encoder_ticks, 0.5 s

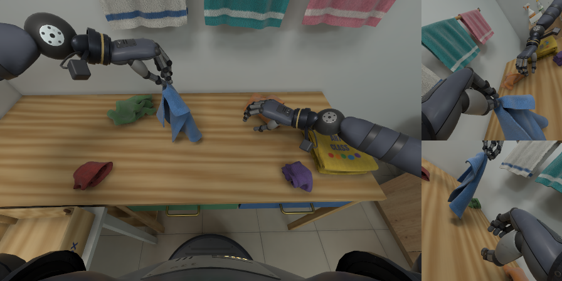R joints 54 64 -73 108 129 -18 -62, 523 -143 902, 28 48 -83, 43 71 56, 36, tips 15 21 124, 21 72 125, 4 72 125, -12 73 122, -28 75 109. L joints 106 62 -100 111 122 -33 -27, 521 121 1077, 18 -37 -91, -41 81 -41, 0, tips 15 -38 125, 21 -53 126, 3 -52 126, -13 -47 122, -28 -49 110. Torso joints 655. Base. Head 0 54. Camera 123 0 1357, 58 0 -81, 0 -100 0
2660,2780,1221,3281,3512,1845,1344,36,15,21,124,21,72,125,4,72,125,-12,73,122,-28,75,109,3258,2749,910,3316,3436,1673,1745,0,15,-38,125,21,-53,126,3,-52,126,-13,-47,122,-28,-49,110,655,0,0,2048,2049,2666

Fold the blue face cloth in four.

2619,2777,1267,3272,3553,1818,1289,36,15,21,124,21,72,125,4,73,125,-12,73,122,-27,75,109,3258,2752,919,3321,3445,1671,1743,0,19,-72,109,19,-35,119,5,-42,121,-13,-47,122,-28,-50,109,655,0,0,2048,2049,2666
